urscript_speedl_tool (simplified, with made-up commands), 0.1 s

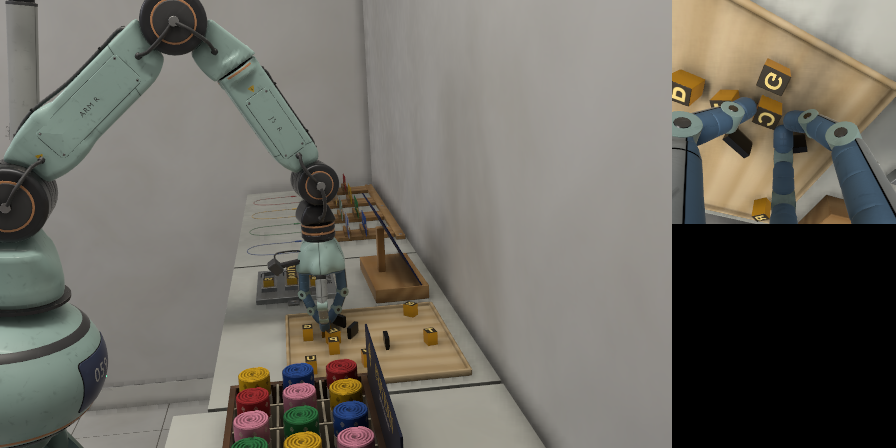R -52 491 1209, 0 100 0, 0 0 100, 19, tips 0 -35 147, 8 4 147, -7 3 147. Base. Camera 1326, -2 25 97, 100 6 0

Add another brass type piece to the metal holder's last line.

speedl(in_tool([0.003, 0.001, 0.018, 0.00, 0.00, 0.00]), a=5)
rq_move(223)
set_thumb([0.000, 0.000, 0.000])
set_index([0.000, 0.000, 0.000])
set_middle([0.000, 0.000, 0.000])
set_base([0.000, 0.000, 0.00])
